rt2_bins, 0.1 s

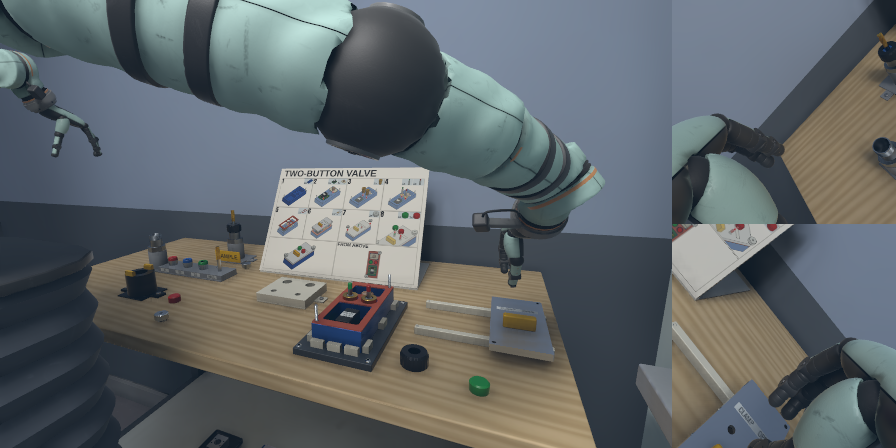R 472 -612 118, 17 3 -98, 97 17 18, 26, tips 13 20 104, 18 59 105, 3 59 105. L 429 360 329, 0 0 -100, -100 0 0, 81, tips 13 10 103, 18 -89 104, 3 -90 105. Base. Camera -129 -592 321, 89 41 -21, 41 -91 -3

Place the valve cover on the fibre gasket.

0 128 124 122 128 129 120 172 128 128 128 128 128 128 128 128 128 128 128 128 128 128 128 0 128 128 128 128 128 128 128 128 128 128 128 128
